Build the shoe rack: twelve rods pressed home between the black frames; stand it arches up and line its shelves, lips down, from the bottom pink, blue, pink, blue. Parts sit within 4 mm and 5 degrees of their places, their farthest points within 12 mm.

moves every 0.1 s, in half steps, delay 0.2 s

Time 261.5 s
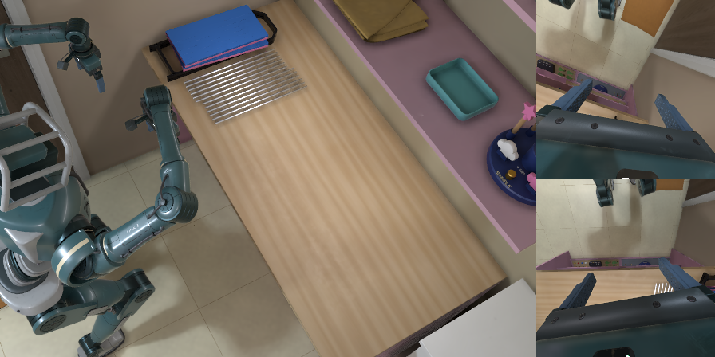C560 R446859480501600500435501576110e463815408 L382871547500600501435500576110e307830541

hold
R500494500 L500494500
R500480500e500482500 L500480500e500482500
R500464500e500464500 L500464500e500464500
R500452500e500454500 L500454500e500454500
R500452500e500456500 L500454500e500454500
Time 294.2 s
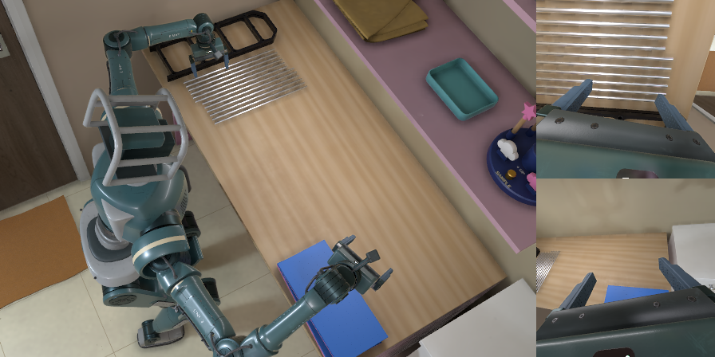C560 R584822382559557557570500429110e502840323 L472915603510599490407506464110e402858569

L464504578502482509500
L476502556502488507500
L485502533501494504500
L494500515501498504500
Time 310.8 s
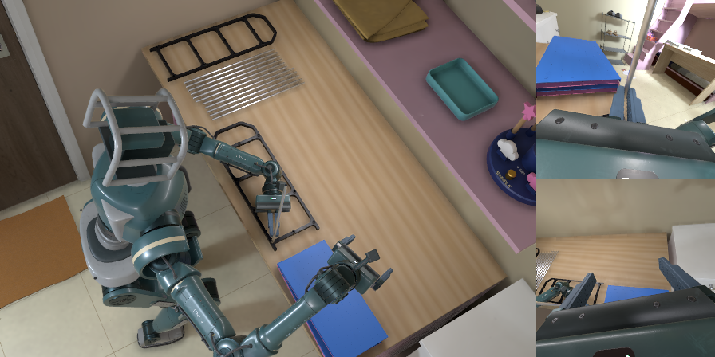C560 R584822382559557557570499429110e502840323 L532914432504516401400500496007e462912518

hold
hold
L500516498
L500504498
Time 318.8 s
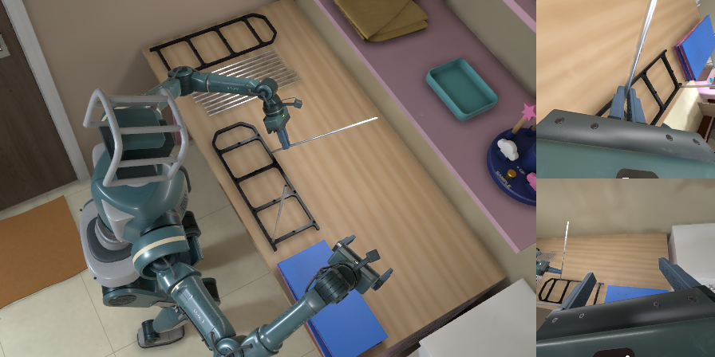C560 R584822382559557557570500429110e502840323 L547906505539571441453460421007e455884555

L517494374477542451500
L493504370479542453500
L473510369479540453500
L461514375480538456500
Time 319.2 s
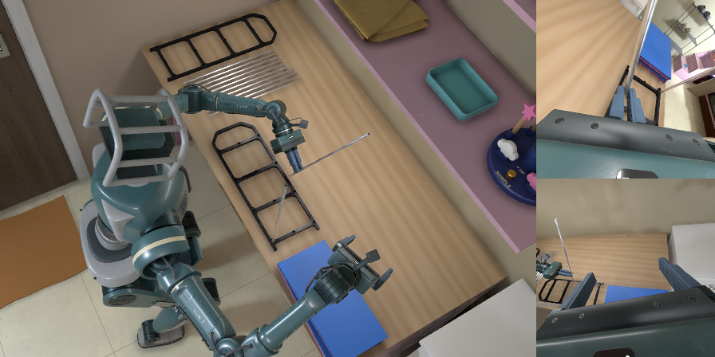C560 R584822382559557557570500429110e502840323 L552904482538548421423469444007e460892547

L459514385481536460500
L464512404484530467500
L471512425488524474500
L480508450492516482500
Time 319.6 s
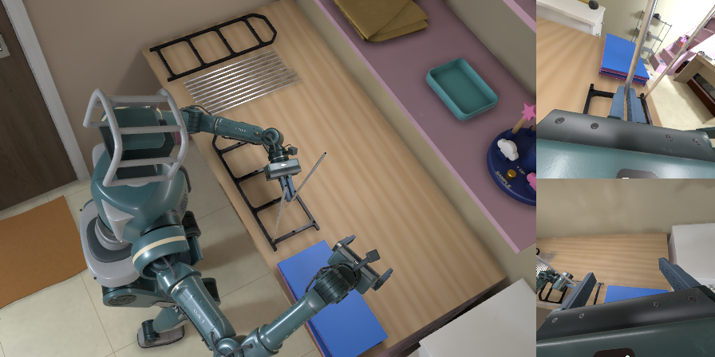C560 R584822382559557557570500429110e502840323 L544907454525523406404492472007e460906531

L487504470497510489500
L493502486
hold
L500500500
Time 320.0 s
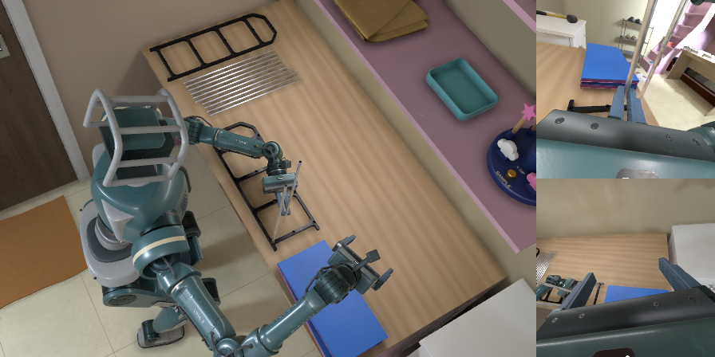C560 R584822382559557557570500429110e502840323 L541908447519518403402500480007e461909526

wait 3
L510502494
L520504486
L535506476
L545508470
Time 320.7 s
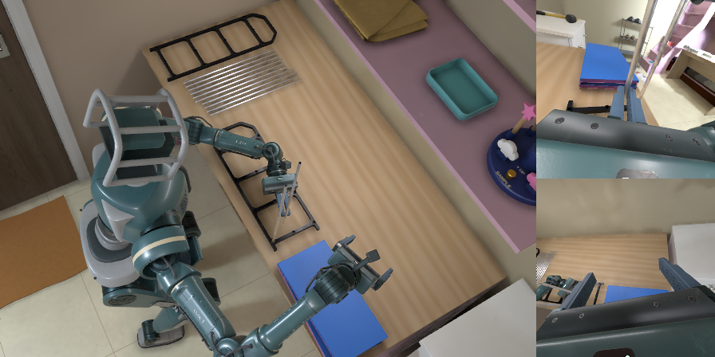C560 R584822382559557557570500429110e502840323 L542908446519518403402500480007e462909525

L534514478
L517520488
L507522498
L502522499
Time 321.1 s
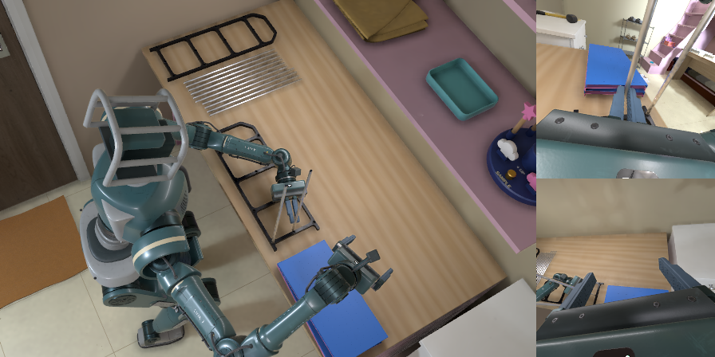C560 R584822381559557557570500429110e502840323 L549910441519518403402500481007e468907519

L500518500
L500518502
hold
L500512500502500500500
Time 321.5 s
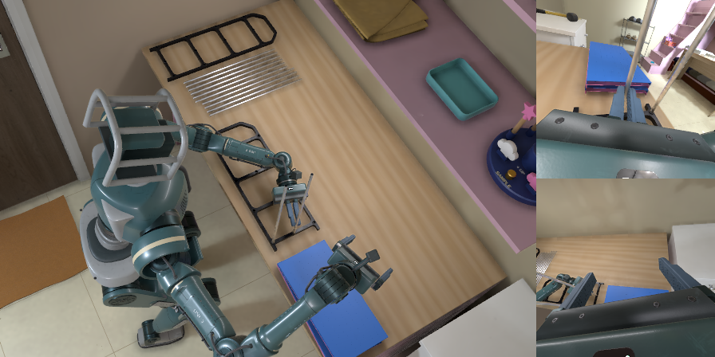C560 R584822382559557557570499429110e502840323 L550913441519517403402500481007e468907518

hold
hold
L500518500
L500526500
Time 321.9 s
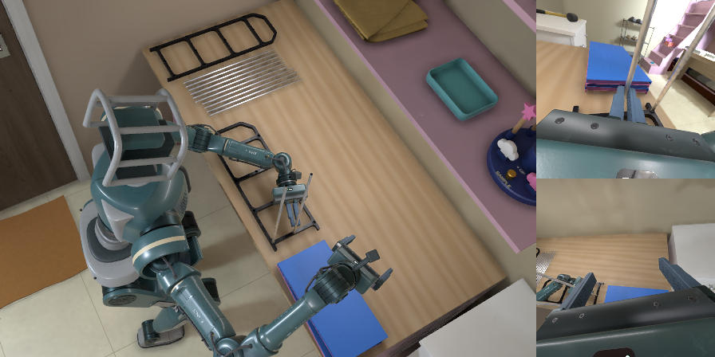C560 R584822382559557557570500429110e502840323 L550914441519516403402500481007e468908517

L500530500
L500528500
L500528500
hold
